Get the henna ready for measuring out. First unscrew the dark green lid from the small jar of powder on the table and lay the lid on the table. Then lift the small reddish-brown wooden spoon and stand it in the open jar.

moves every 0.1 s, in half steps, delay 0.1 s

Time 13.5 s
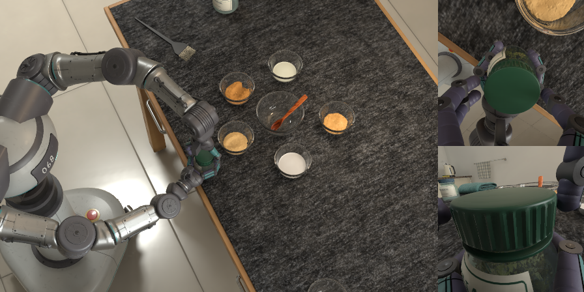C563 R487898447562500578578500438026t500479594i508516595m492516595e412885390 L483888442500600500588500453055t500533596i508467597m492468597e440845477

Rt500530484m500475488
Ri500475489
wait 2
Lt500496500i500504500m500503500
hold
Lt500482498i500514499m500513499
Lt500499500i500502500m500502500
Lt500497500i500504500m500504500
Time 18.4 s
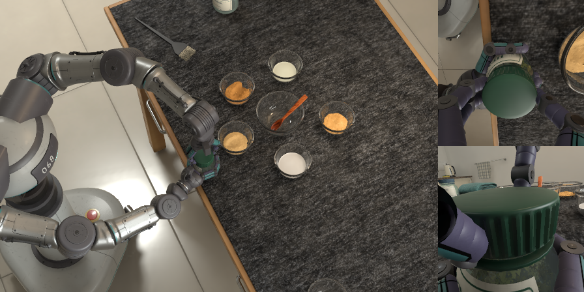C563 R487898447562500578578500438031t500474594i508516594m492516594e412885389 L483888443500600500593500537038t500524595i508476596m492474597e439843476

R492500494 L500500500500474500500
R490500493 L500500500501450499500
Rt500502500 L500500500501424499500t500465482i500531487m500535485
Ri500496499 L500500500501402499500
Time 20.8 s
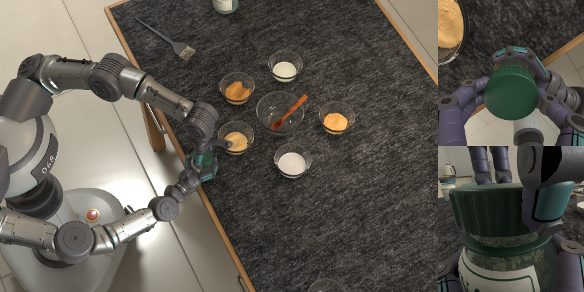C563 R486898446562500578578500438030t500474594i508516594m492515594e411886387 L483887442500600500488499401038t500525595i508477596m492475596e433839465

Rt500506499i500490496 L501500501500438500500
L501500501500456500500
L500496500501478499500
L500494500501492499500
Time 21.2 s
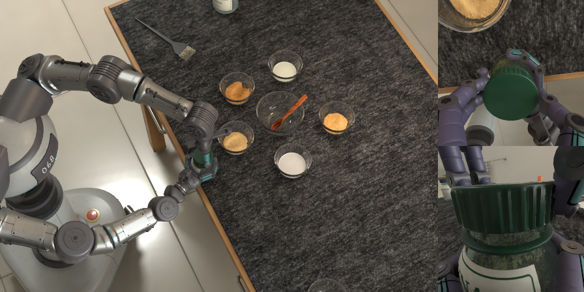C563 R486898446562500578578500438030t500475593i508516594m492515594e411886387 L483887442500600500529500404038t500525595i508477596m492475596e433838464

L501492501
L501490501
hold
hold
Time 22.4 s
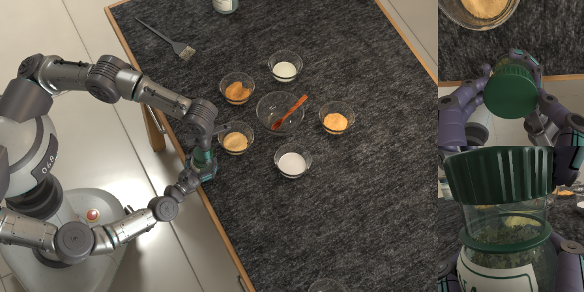C563 R486898446562500578578500438029t500475594i508515594m492515594e411886386 L483883443500600500530500405038t500525595i508477596m492475596e432836466

Rt500502500i500496498m500501500 L481494567500510500500t500472491i500521494m500525492
R500498500t500497502i500505501m500511502 L476508583500512500500
Rt500491503i500512503m500518503 L476530583500514500500
Rt500486502i500519503m500522502 L478550573500516500500
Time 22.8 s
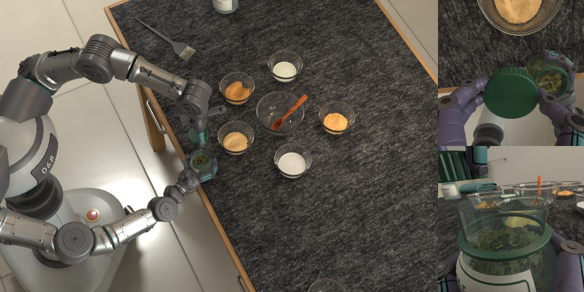C563 R486898446562500578578499438035t500472595i508518594m492520595e411886386 L479884458500600500522500403039t500526596i508477596m492475596e427826476

Rt500487501i500518502m500515501 L483564552500514500500
Rt500492500 L490570534500510500500e516514526
Rt500498500 L495560518
L498544507t500477494i500516496m500519495
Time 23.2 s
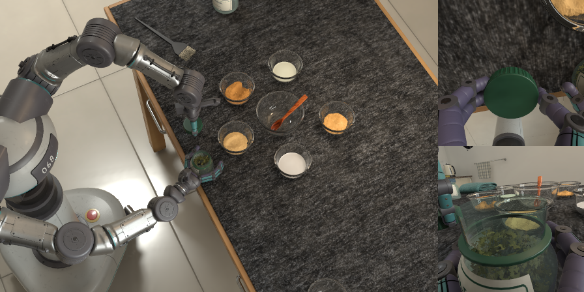C563 R486898445562500578578500438067t500459596i508536597m492537597e411886386 L476898468500600500513500401039t500526596i508477596m492475596e429828482

Rt500502500 L499528501t500492499i500506499m500507499
Rt500500499i500502500m500501500 L500514500t500501500i500499500m500499500
Ri500503500m500502500
Rt500499500 Lm500499500
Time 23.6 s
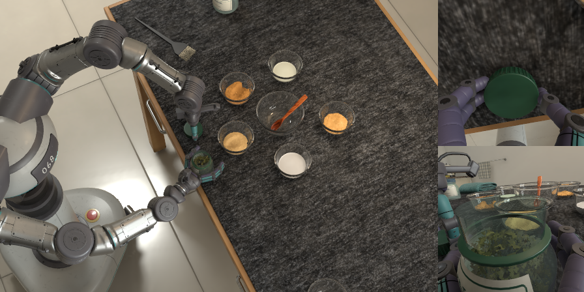C563 R486898446562500578578499438067t500460596i508538597m492538597e411886386 L476903469500600500513500401042t500528596i508475596m492474597e431829481

Lt500500499i500499500
Lt500502500i500497500m500497500
Lt500506500i500492500m500494500
hold
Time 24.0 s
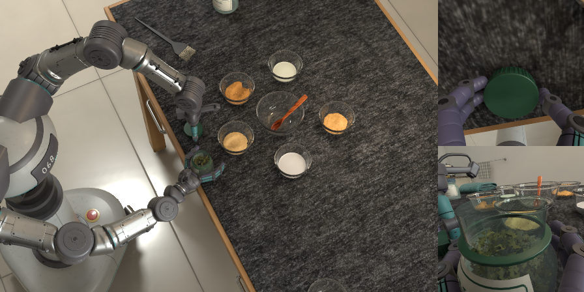C563 R486898446562500578578500438069t500459596i508540597m492539597e411886386 L476903469500600500513500401046t500529595i508473596m492472597e431829481

Lt500503500i500495500
hold
hold
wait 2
R492498491 L500490500
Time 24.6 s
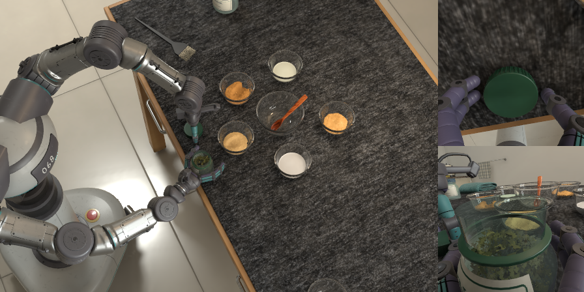C563 R486898446562500578578500438069t500459596i508540597m492539597e411886386 L476903469500600500513500401055t500533596i508467597m492467597e431829481

R484496480 L500478500t500498500i500502500m500502500
R471492464 L510462502499496493500t500494500i500506500m500506500
R461488449499500501500 L524450505496490484500t500491500i500509500m500509500
R454482439496498504500 L544444508495486472500t500490500i500511500m500511500
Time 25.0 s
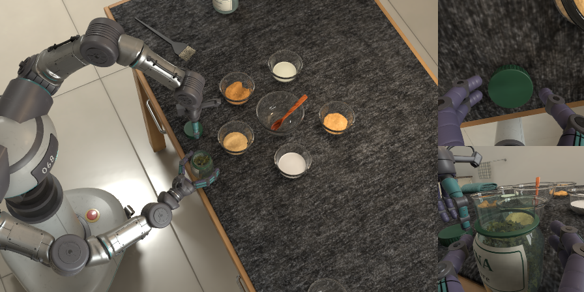C563 R480896438562500578578499438069t500459596i508540597m492539597e407886375 L478895469506600499517498401045t500528596i508472597m492472597e428826482

R451476436496498504500 L562448513494484462500t500492500i500512500m500512500
R452468435494496505500 L579458517496484455500i500505500m500505500
R454462436494496505500 L590470520497484453500t500496500i500505500m500505500
R461460441494496505500 L597480519497486453500t500496500i500504500m500504500
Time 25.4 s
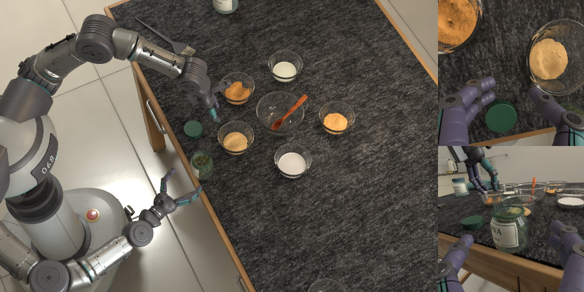C563 R470890424561506579579500439069t500459596i508540597m492539597e399877358 L495886473537593498526488404029t500521596i508481597m492481597e428826482

R466462449496494504500 L599488517496486455500i500503500m500503500
R477468464496496504500 L599498517496488452500t500485495i500512497m500512497
R487478477 L597504516496490452500t500498500i500501500m500501500
R495488489 L589510515496492452500t500492498i500507498m500507498
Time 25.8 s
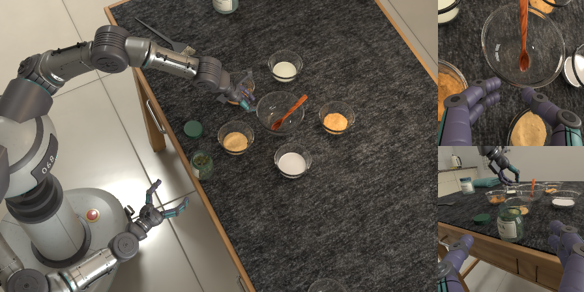C563 R465883415559510580581500441069t500459596i508540597m492539597e394868352 L517885477567574501528476407011t500511594i508489595m492489596e436836480

R497496497500498500500 L576516511496494455500t500506502i500496501m500496501
L554516507497496465500i500496501
R500500500 L531512504499498476500
L514504500499500487500t500502501
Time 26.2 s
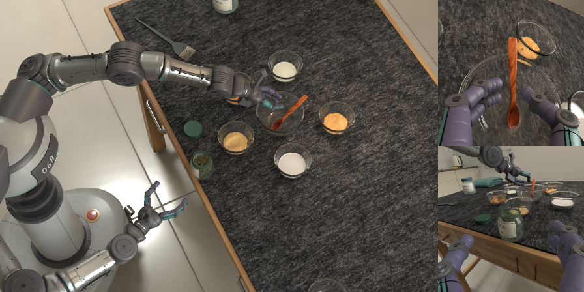C563 R465883415558510581581500442069t500459596i508540597m492539597e393867352 L530888479584554502524467409019t500516596i508485596m492486596e441847479

hold
hold
hold
L501508499500502503500
L506516495497506506500
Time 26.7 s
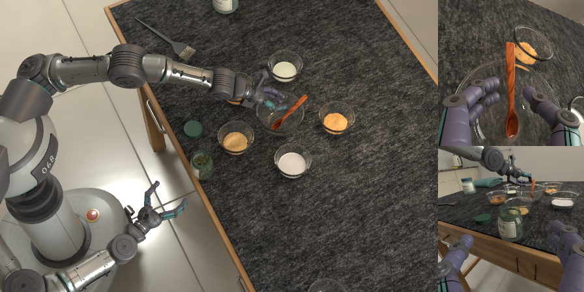C563 R465883415558510581581500442069t500459596i508540597m492539597e393867352 L530888479585553502523466409021t500516596i508484597m492485596e441848480

L512522492494510505500
L514526492493512507500t500499500i500501500m500501500
L513524493494508505500t500496499i500503500m500502500
L510518496t500499500i500501500m500501500
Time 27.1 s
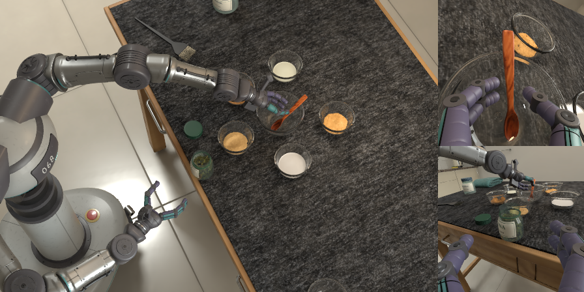C563 R465883415558510581581500442069t500459596i508540597m492539597e393867352 L533893477582557494518463409020t500516596i508485597m492485596e444857484

L506512497
L504506499
L503502500
hold
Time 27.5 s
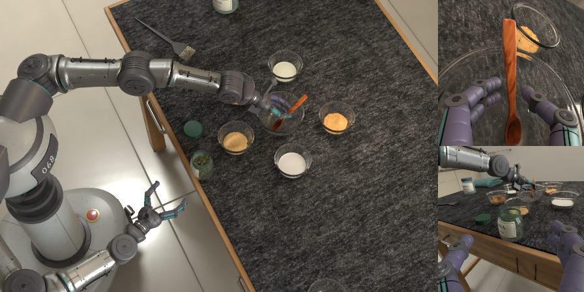C563 R465883415558510581581500442069t500459596i508540597m492539597e393867352 L534896477582557493518463409018t500515596i508486597m492486596e444862483

hold
Lt500498500i500502500m500501500
Li500501500
L501500499t500494498i500504499m500504499
Lt500498500i500502500m500502500
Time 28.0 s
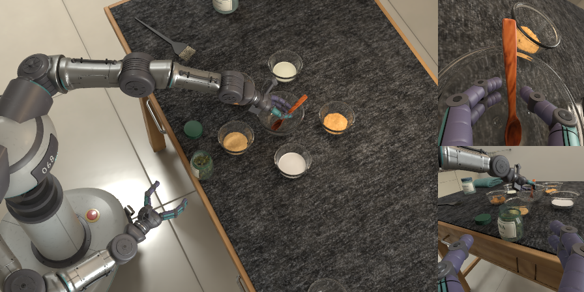C563 R465883415558510581581500442069t500459596i508540597m492539597e393867352 L535896477582557493518463409014t500513596i508487597m492487596e445863483

Lt500497500i500502500
Lt500496499i500503499m500503499
Lt500499500i500502500m500501500
Lt500497501i500504501m500504501
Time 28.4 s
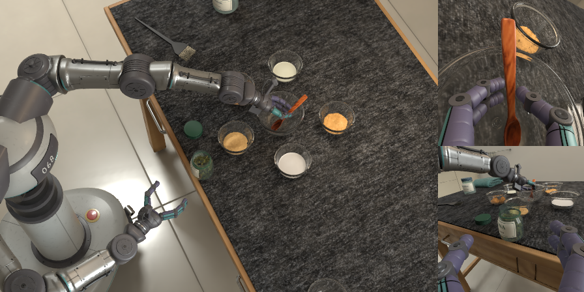C563 R465883415558510581581500442069t500459596i508540597m492539597e393867352 L535896476582557493518463409008t500509595i508489596m492490596e445864483

Lt500497501
Lt500498500i500505500m500504500
Lt500501500i500500499m500505500
Lm500506500
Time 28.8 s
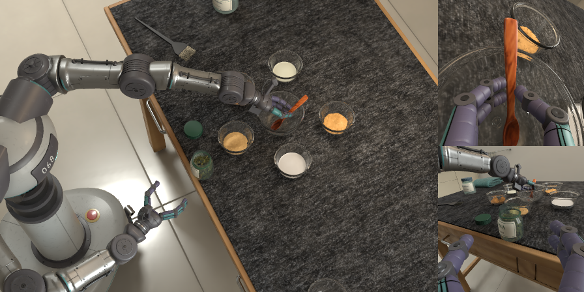C563 R465883415558510581581500442069t500459596i508540597m492539597e393867352 L535896476582557493518463409006t500509597i508491597m492493597e445864483

hold
Lt500495498i500504499m500502498
Lt500492497i500506499m500503498
hold
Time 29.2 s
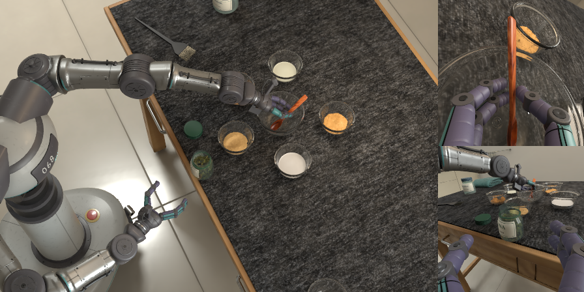C563 R465883415558510581581500442069t500459596i508540597m492539597e393867352 L535896476582557493518463409002t500508596i508493596m492496597e445864483

Lt500495498i500504499m500504498
Li500504498
hold
L499498499
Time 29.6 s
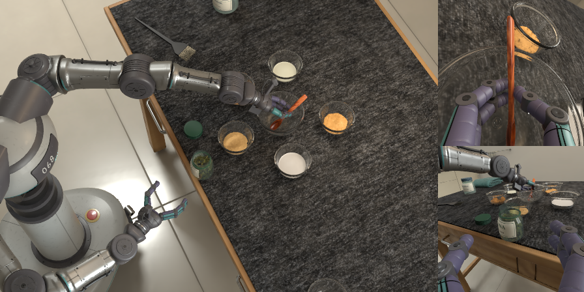C563 R465883415558510581581500442069t500459596i508540597m492539597e393867352 L535896476582557493518463409001t500507596i508494596m492496596e445864483

L497494500
L499488501
L499484501
L497480500
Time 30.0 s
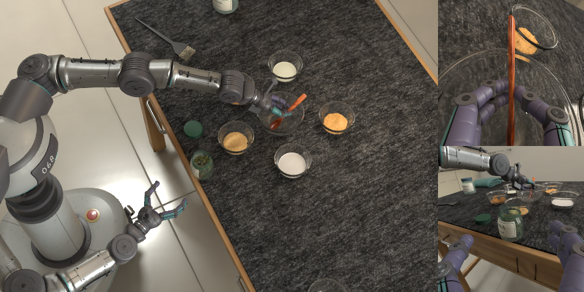C563 R465883415558510581581500442069t500459596i508540597m492539597e393867352 L534894477582557493518463409001t500507596i508494596m492496596e444861483

L494478500
L494482500
L497490500
L499496501
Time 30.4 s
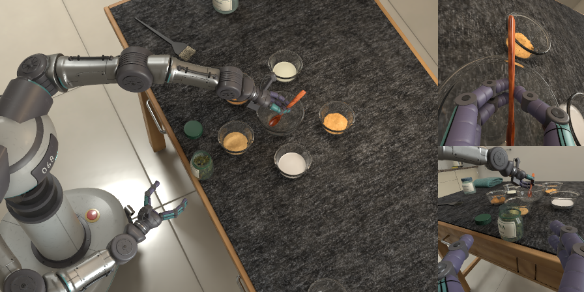C563 R465883415558510581581500442069t500459596i508540597m492539597e393867352 L534890476582557493518463409001t500507596i508494596m492496596e444857483

hold
hold
L499490499
L496478498
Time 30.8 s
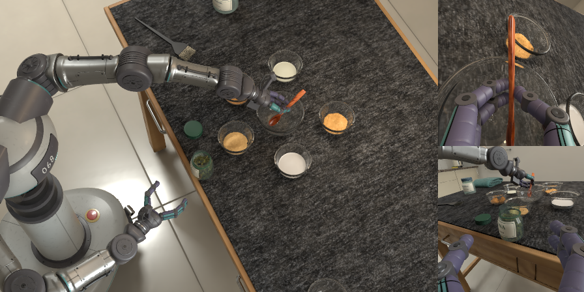C563 R465883415558510581581500442069t500459596i508540597m492539597e393867352 L534890476582557493518463409001t500507596i508494596m492496596e444856484

L490460495506502497500
L482446492511506495500
L472438485516510488500
L464440479520516481500
